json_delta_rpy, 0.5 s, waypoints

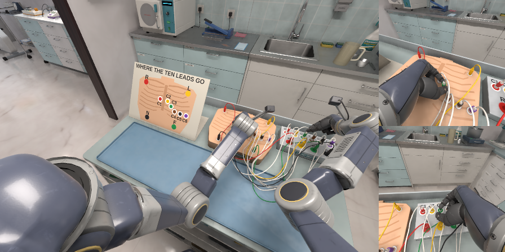R 749 -215 135, 22 45 -87, 91 -42 1, 3, tips 15 34 125, 16 60 125, 6 44 74, -10 40 66, -21 39 60. L 705 9 83, 41 -46 -79, -76 -65 -2, 0, tips 15 -35 125, 16 -57 126, 6 -44 65, -10 -42 57, -21 -41 52. Base. Camera 107 36 619, 63 31 -71, 45 -90 0

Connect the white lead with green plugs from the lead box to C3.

{"right": {"position": {"x": 0.2, "y": 0.0, "z": -0.2}, "thumb": {"thumb_x": -0.6, "thumb_y": -0.6, "thumb_z": -0.1}, "index": {"index_x": -0.4, "index_y": 0.3, "index_z": 0.0}, "middle": {"middle_x": 0.0, "middle_y": 0.0, "middle_z": 0.1}, "ring": {"ring_x": 0.0, "ring_y": 0.1, "ring_z": -0.2}, "little": {"little_x": 0.2, "little_y": 0.0, "little_z": 0.1}}, "left": {"position": {"x": 0.1, "y": -0.2, "z": -10.5}, "rotation": {"roll": 2.2, "pitch": 1.8, "yaw": 0.0}, "thumb": {"thumb_x": 2.7, "thumb_y": -21.9, "thumb_z": -7.9}, "index": {"index_x": 3.6, "index_y": 21.2, "index_z": -9.0}, "middle": {"middle_x": -0.1, "middle_y": -0.5, "middle_z": -0.4}, "ring": {"ring_x": 0.0, "ring_y": -1.0, "ring_z": 0.0}, "little": {"little_x": -0.2, "little_y": 0.0, "little_z": -0.2}}, "base": {"forward": 0.0, "left": 0.1, "turn_left": 0.0}}
